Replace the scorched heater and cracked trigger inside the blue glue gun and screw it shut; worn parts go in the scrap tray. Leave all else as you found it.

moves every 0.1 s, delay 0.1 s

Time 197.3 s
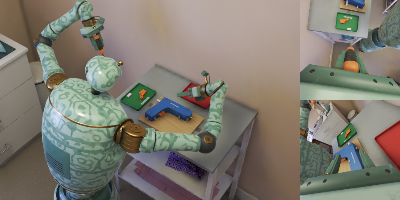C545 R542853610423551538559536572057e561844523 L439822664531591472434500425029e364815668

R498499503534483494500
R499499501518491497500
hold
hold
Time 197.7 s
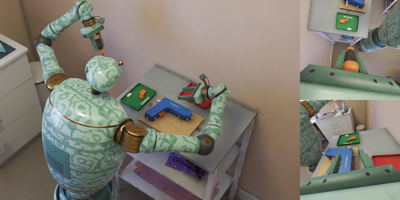C545 R541853611418540540544500590057e561847523 L439822664531591472434500425029e364815668

hold
B500496495
B501487481
B502475462
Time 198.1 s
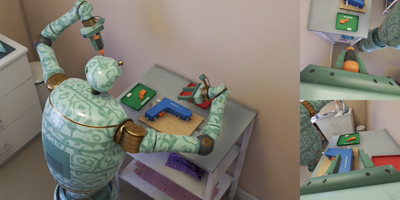C545 R542852610418541541545500589057e562847519 L440822663531591472433500426029e369815668

B502465449
R502500497 B502463446
B502469455
B502481471
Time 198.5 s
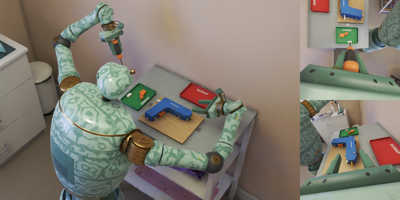C545 R564853582425540553557500582057e570847489 L471822649526591468423500436029e400815664

hold
hold
hold
hold
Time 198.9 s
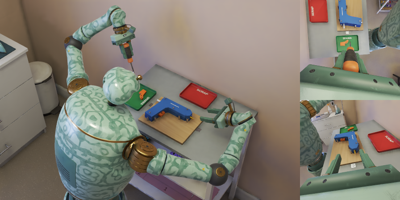C545 R567852576427541555560500580057e570847486 L476822646526591467421500439029e404815664

hold
hold
hold
L501498498507521493500
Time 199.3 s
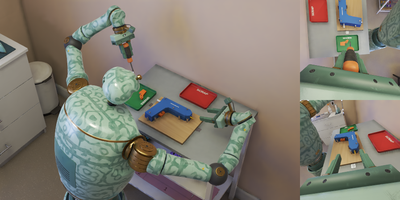C545 R567852576427541555560500580057e570847485 L476822646526591467421500439029e404815664

L504497497514542487500
L506496493517551485500
L508497489516552485500
L510499483516553486500
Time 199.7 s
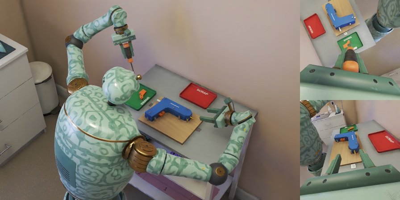C545 R567853576427541555560500580057e570847485 L478821644523593470403522493029e407812664

L512500478516553487500
L513500473516553488500
L514501470516554489500
L515503467515555491500
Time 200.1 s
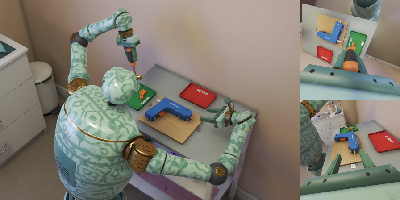C545 R567852576427541555560500580057e570847485 L484821635518595476432530567029e416808664

L516504466514555492500
L517504464513555493500
L517505464512555493500
L516506464511555495500
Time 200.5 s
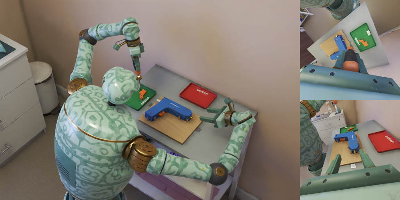C545 R567852576427541555560500580057e570847485 L491823620513598484506516599029e431802662

L515506465510555496500
L514506467509556497500
L513507469508556498500
L513507472508556498500
